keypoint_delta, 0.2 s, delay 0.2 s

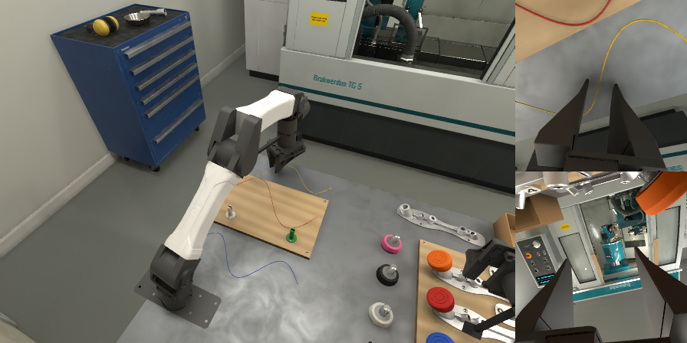R 481 536 268, 35 24 90, -93 -6 37, 75. L 54 635 646, 4 100 5, -50 -2 86, 29. Camera 648, 0 71 70, 100 0 0

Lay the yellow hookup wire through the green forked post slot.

L506500493515502472485500521
